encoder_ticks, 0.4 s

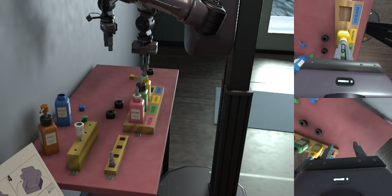R joints 123 31 -128 100 -66 24 -50, 503 -174 247, 0 0 -100, 42 -91 0, 66. L joints 111 5 -108 117 -66 11 106, 314 -32 197, 0 0 -100, -100 10 0, 11. Torso joints 769. Base. Camera 227 1405 762, 5 -89 -45, -100 -6 1
3450,2404,590,3188,1301,2319,1479,66,3310,2100,814,3385,1297,2169,3255,11,769,0,0,2048

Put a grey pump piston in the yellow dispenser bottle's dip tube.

3450,2404,590,3187,1301,2319,1478,66,3279,2088,785,3370,1313,2134,3248,6,769,0,0,2048
